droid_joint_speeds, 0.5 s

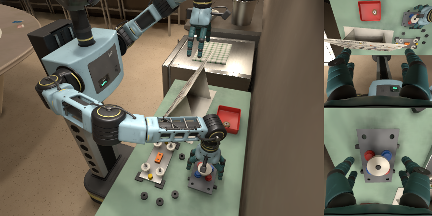R joints 93 21 -107 54 102 -79 -149, 607 -173 49, -1 1 -100, -100 0 1, 102, tips 19 -59 131, 19 59 131, -19 59 131, -19 -59 131. L joints 126 14 -91 57 -63 115 -41, 492 89 401, 0 0 -100, 0 -100 0, 112, tips 19 66 131, 19 -66 131, -19 -66 131, -19 66 131. Torso joints 654. Base. Camera 640 -609 729, -30 68 -67, 93 37 -5

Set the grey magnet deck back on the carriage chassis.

[-0.03, -0.02, 0.00, -0.03, -0.01, 0.03, -0.01, 0.09, 0.000, 0.000, 0.000, 0.000, 0.000, 0.000, 0.000, 0.000, 0.000, 0.000, 0.000, 0.000, 0.00, 0.00, 0.00, -0.01, 0.00, 0.00, 0.00, 0.00, 0.000, 0.000, 0.000, 0.000, 0.000, 0.000, 0.000, 0.000, 0.000, 0.000, 0.000, 0.000, 0.000, 0.000, 0.000, 0.000]
